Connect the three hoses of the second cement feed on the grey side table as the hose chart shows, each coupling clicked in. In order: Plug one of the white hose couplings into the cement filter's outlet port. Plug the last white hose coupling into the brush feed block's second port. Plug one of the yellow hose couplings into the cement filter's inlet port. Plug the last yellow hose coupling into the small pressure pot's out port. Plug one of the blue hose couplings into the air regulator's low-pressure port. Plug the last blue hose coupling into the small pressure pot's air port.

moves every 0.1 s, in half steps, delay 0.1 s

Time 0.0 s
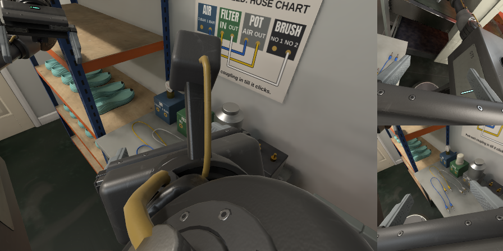C540 R494545297482550585595487528110e517559199 L427541351539550422420476445110e368553437

hold
B500500505
B500500517
B500500535
R498500504 L498500504 B500500551
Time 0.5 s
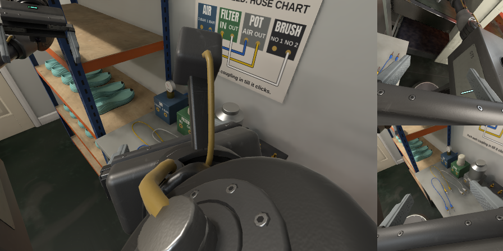C540 R494545300479550584594487530110e518559202 L425541352541550424422476442110e365553437

L496500506 B500500563
R496500506 B500500570
B500500570
B500500568
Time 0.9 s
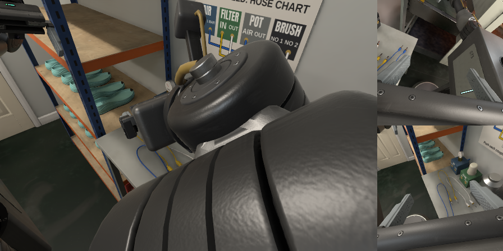C540 R489545322465550579587487547110e530559226 L412541360554550432434476429110e340553433

B500500560
B500500548
B500500531
hold
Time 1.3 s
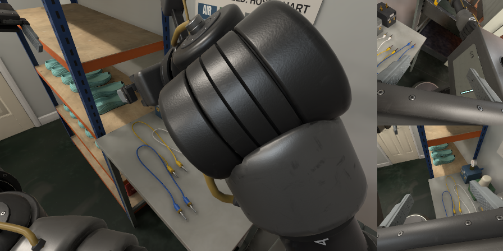C540 R481545339452550572579487560110e538559253 L399541364564550442446476420110e315553424

R504500496 L504500496
hold
hold
hold
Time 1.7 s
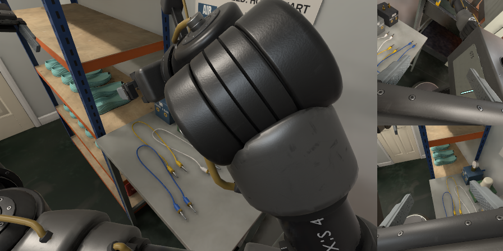C540 R481545339451550572578487561110e539559257 L399541364565550442447476419110e312553422

hold
hold
R500502502498500502500
R500504506496502506500
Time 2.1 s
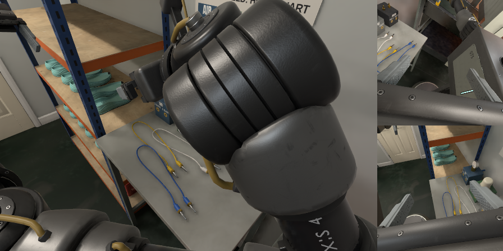C540 R481545340452550572578487561110e539559257 L399541364565550442447476419110e312553422

R497510514491502509500
R492516525485504515500e504500528
R487522535478506520500e505498537
R485526543472510526500e504496548
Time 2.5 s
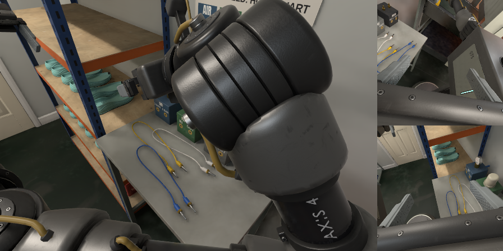C540 R480547343449551569580498560110e540559260 L399541364565550442447476419110e312553422

R480536549466512527500e506494555
R476546552460514529500e501492566
R471554560453518530500e500492576
R465562563447522530500e497490584
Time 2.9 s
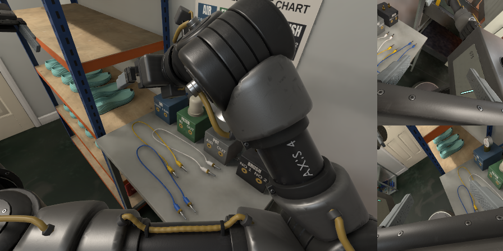C540 R476555352444557560582527551110e540558271 L399541364565550442447476419110e312553422

R461572565444526528500e493488588
R457582563438528523500e489484593
R457592559434534519500e483480595
R458602555433538513500e476476596
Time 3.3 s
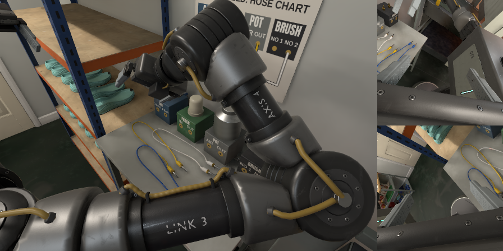C540 R468569365442568545580556519110e539556288 L399542364565550442447476419110e312553422

R462612549431544505500e470472598
R469618540434548497500e460466597
R479624532435554487500e456464597
R492622523439556479500e451460592
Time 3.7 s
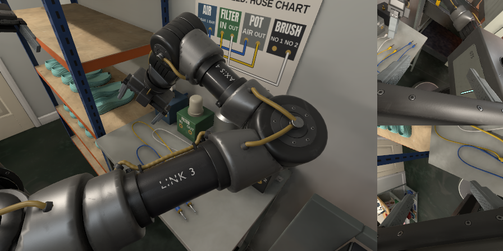C540 R462591374451583527577556469110e534551307 L399542364565550442447476419110e312553422

R509620515444560474500e445460588
R525614508453562466500e441462582
R542604503461562459500e438458575
R558592499468562453500e436460569
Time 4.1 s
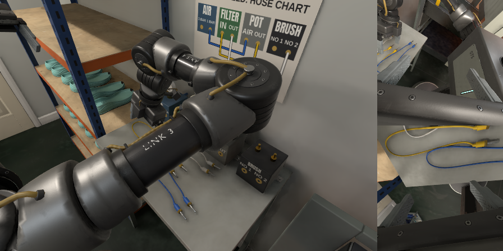C540 R464614377475596509563523426110e524544324 L399541364565550442447476419110e312553422

R574576498476560452500e435458561
R585560497484558451500e438462553
R591542497492554449500e438464547
R593526497498550450500e441468541
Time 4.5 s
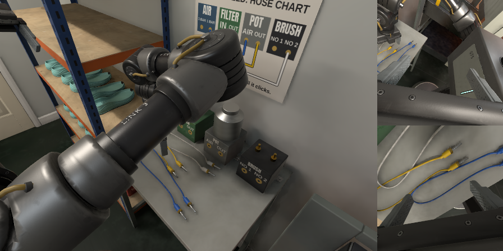C540 R478629377507600497530495405110e511536336 L399541364565550442447476419110e312553422

R592512501504544452500e445470536
R586500501507538456500e449474530
R578492502509532461500e456478525
R566488501509526467500e460482521
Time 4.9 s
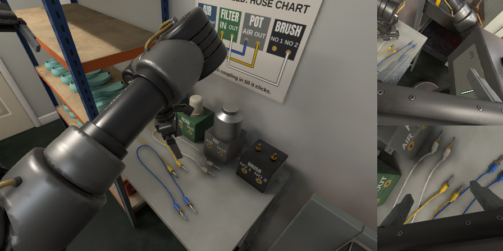C540 R496631377536593493499492400110e501531343 L399541364565550442447476419110e312553422

R556484502508520473500e467484515
R542486501508514479500e475490512
R528490502505510484500e483494509
R514494501e490498505
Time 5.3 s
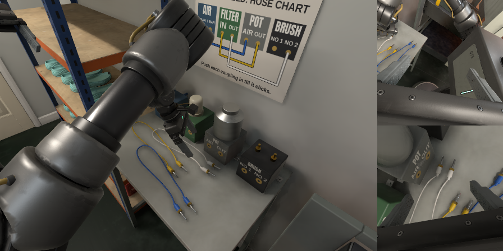C540 R506628377551586492486499401110e495527346 L399541364565550442447476419110e312553422

hold
hold
hold
hold
R506514498500500500460
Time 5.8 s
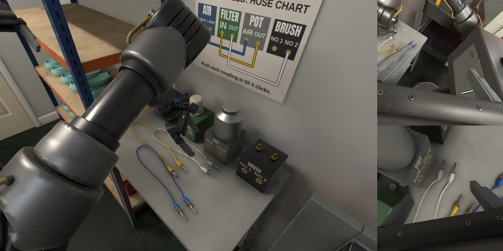C540 R507628377552585492484500401110e494527346 L399541364565550442447476419110e312553422

R514526497500500500460
R520536496500500500460
R522536496500500500460
R522536496500500500460
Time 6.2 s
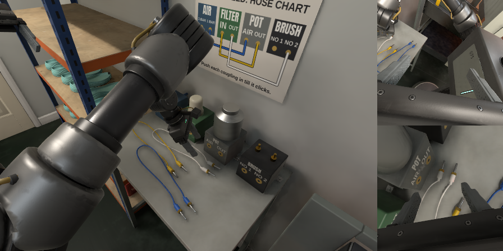C540 R509633377552585491484500401072e495530347 L399541364565550442447476419110e312553422

R520534498500500500470
R518534497
R520534498
R522534496
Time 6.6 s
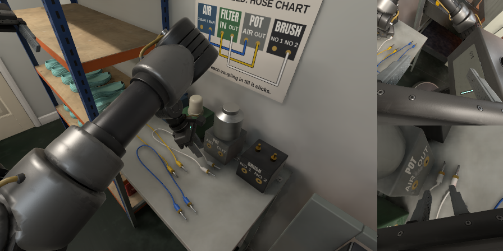C540 R513640376552585491484500401034e498536347 L399541364565550442447476419110e312553422

R520534496e524538496
R518534495e525538494
R518530497
R512520499
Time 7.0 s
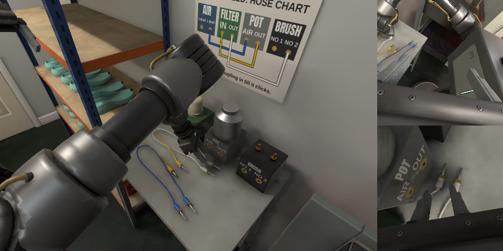C540 R517646376552585491484500401034e502542347 L399542364565550442447476419110e312553422

hold
hold
hold
hold
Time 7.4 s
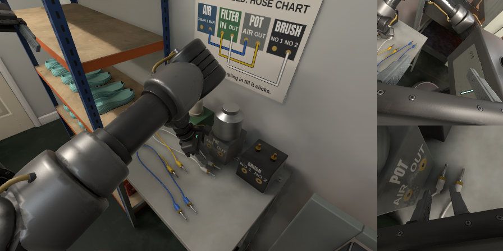C540 R518648376552585491484500401034e503544347 L399541364565550442447476419110e312553422

R502502500
R502504498
R504506498
R506506498
R506508498
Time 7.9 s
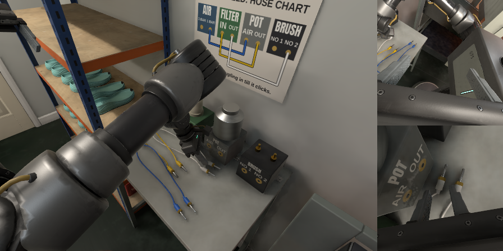C540 R519649375552585491484500401034e503545347 L399541364565550442447476419110e312553422

R506508498
R506508500
R506508500e508512497
R506510498e512518495
